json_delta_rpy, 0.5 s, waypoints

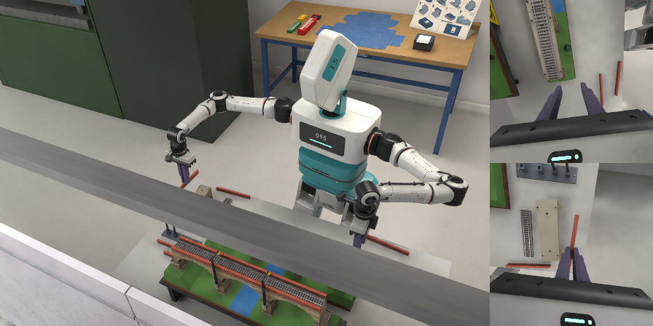R 451 -513 129, 1 0 -100, 12 -99 0, 7. L 420 320 224, 0 0 -100, -99 -16 0, 48. Base. Camera 1363 680 1444, -57 -51 -64, -62 78 -8

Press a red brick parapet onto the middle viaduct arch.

{"right": {"position": {"x": 8.5, "y": 106.2, "z": 50.6}, "rotation": {"roll": 0.0, "pitch": 0.4, "yaw": -16.5}, "grip": 0.00}, "left": {"position": {"x": -0.2, "y": 0.3, "z": -0.6}}}
